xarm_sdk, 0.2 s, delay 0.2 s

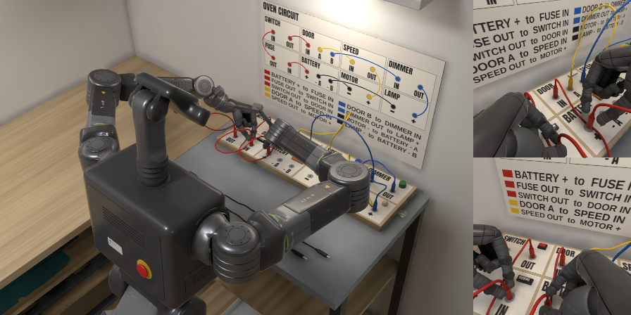R 562 129 70, -4 56 -83, 100 1 -4, 5, tips 15 32 124, 16 61 126, 6 44 74, -10 40 66, -22 39 59. L 567 209 59, -19 -53 -82, -94 34 0, 0, tips 18 -35 125, 16 -53 126, 6 -44 66, -10 -41 60, -21 -41 54. Base. Camera -477 -747 1186, 54 53 -65, 67 -74 -5
right.set_servo_cartesian([561.8, 129.4, 70.2, -177.2, -34.1, 88.8])
right.set_gripper_position(46)
right.move_thumb(14.6, 32.1, 124.3)
right.move_index(15.6, 60.8, 125.8)
right.move_middle(6.4, 43.7, 74.0)
right.move_ring(-10.0, 40.5, 65.9)
right.move_little(-21.6, 39.3, 59.1)
left.set_servo_cartesian([566.7, 209.2, 59.1, -179.7, -34.4, -109.9])
left.set_gripper_position(0)
left.move_thumb(18.0, -35.4, 125.4)
left.move_index(16.4, -52.8, 125.6)
left.move_middle(6.2, -43.7, 66.1)
left.move_ring(-9.8, -40.9, 59.6)
left.move_little(-21.4, -40.7, 53.7)
base.move(0.0, 0.0, 0.0)

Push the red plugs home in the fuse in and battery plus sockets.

right.set_servo_cartesian([563.4, 129.3, 67.3, -177.1, -34.1, 88.7])
right.set_gripper_position(0)
right.move_thumb(15.5, 37.1, 124.3)
right.move_index(16.6, 54.8, 125.8)
right.move_middle(6.3, 43.7, 74.1)
right.move_ring(-10.1, 40.5, 66.1)
right.move_little(-21.4, 39.3, 59.1)
left.set_servo_cartesian([564.0, 210.1, 47.6, -180.5, -34.0, -109.6])
left.set_gripper_position(5)
left.move_thumb(14.9, -44.3, 122.7)
left.move_index(17.3, -46.3, 123.4)
left.move_middle(6.2, -43.7, 66.0)
left.move_ring(-9.9, -40.6, 60.1)
left.move_little(-21.1, -40.7, 53.6)
